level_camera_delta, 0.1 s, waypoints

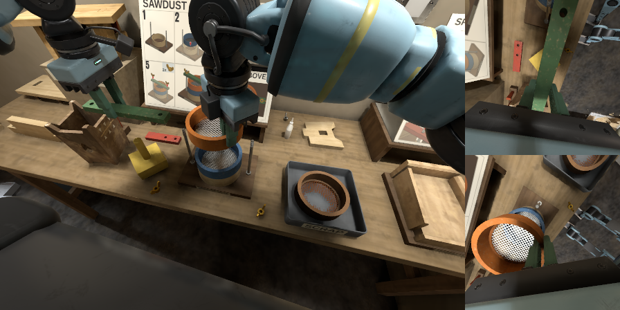R -7 274 267, 0 100 0, 53 0 -85, 7. L -271 257 348, 0 100 0, -22 0 -97, 27. Base. Camera 1251, 0 78 63, 100 0 0

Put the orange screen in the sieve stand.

R500519500500501500493 L500500501500500500473 B500500500
